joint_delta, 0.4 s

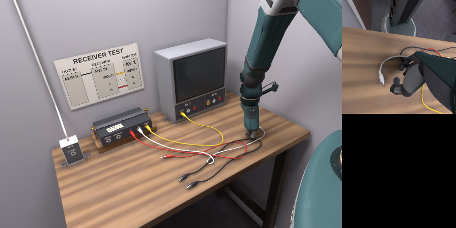R joints 48 56 98 26 -164, 385 -403 19, 25 -54 -80, -34 72 -60, 14, tips 18 28 106, 17 71 108, 6 43 74. Torso joints 717. Camera 151 368 568, 54 -66 -52, -80 -59 -8

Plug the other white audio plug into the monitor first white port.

R491441570439695498t499499501i501496499m500500500
